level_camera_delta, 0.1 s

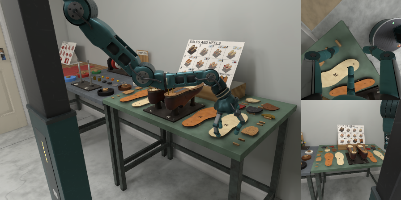R 289 485 870, 0 100 1, -93 0 37, 71, tips 0 -44 152, 38 22 152, -38 22 152. Base. Camera 553, -2 35 94, 100 6 0

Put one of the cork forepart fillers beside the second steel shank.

R504503503499500501500t500499500i500500500m500500500 B543500501
